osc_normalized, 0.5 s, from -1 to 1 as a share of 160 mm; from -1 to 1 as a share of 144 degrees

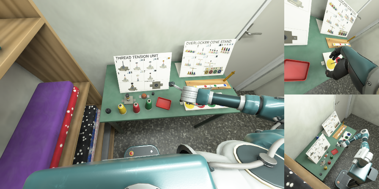R 419 -312 152, 0 -1 -100, 72 -70 0, 45, tips 15 17 124, 24 77 125, 6 77 125, -10 41 65, -22 40 59. Base. Head -5 60. Camera 119 -11 758, 50 -4 -87, -9 -100 0

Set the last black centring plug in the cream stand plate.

[-0.001, 0.766, 0.068, 0.001, 0.001, 0.166, 0.06, 0.000, 0.000, 0.000, 0.000, 0.000, 0.000, 0.000, 0.000, 0.000, 0.000, -0.006, 0.007, 0.000, 0.000, 0.000, 0.000, 0.000, 0.000, 0.000, 0.000]
